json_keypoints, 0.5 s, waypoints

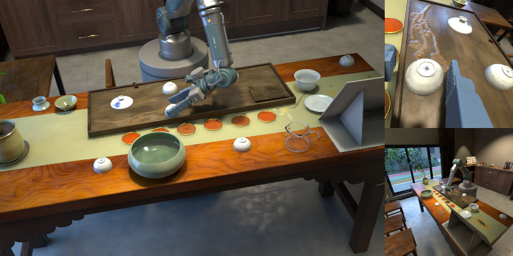R 408 -218 33, -57 -66 -49, -77 64 4, 80. Base. Camera 1690 -800 977, -70 36 -61, 50 86 -6
{"arm": {"points": [475.9, -139.6, 91.9, 445.8, -250.2, 30.8, 369.3, -186.5, 34.5]}, "base": [0.0, 0.0, 0.000]}

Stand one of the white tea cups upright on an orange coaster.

{"arm": {"points": [476.6, -141.7, 82.9, 434.9, -242.6, 22.0, 380.7, -197.5, 25.2]}}
